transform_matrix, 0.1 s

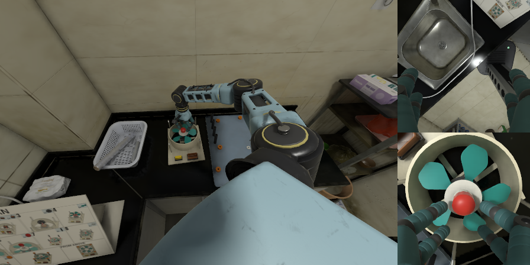R 517 -391 112, 0 0 -100, 96 27 0, 39, tips 19 -28 131, 19 28 131, -19 27 131, -19 -27 131. L 231 392 441, 0 0 -100, 0 -100 0, 112, tips 19 66 131, 19 -66 131, -19 -66 131, -19 66 131. Base. Head -48 51. Camera 103 -56 711, 42 -46 -78, -74 -67 0
right matrix: -0.269 0.963 -0.001 0.517 0.963 0.269 0.000 -0.391 0.000 -0.001 -1.000 0.112; gripper: 0.039; thumb: 0.019 -0.028 0.131; index: 0.019 0.028 0.131; middle: -0.019 0.027 0.131; ring: -0.019 -0.027 0.131
left matrix: 1.000 0.000 -0.002 0.231 0.000 -1.000 -0.001 0.392 -0.002 0.001 -1.000 0.441; gripper: 0.112; thumb: 0.019 0.066 0.131; index: 0.019 -0.066 0.131; middle: -0.019 -0.066 0.131; ring: -0.019 0.066 0.131
base: 0.000 0.000 0.000
head: -0.837 0.896

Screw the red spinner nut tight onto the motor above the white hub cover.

right matrix: -0.727 0.687 -0.002 0.525 0.687 0.727 0.000 -0.386 0.001 -0.001 -1.000 0.113; gripper: 0.040; thumb: 0.019 -0.028 0.132; index: 0.019 0.029 0.131; ring: -0.019 -0.028 0.131
left matrix: 1.000 0.000 -0.001 0.231 0.000 -1.000 0.000 0.392 -0.001 0.000 -1.000 0.441
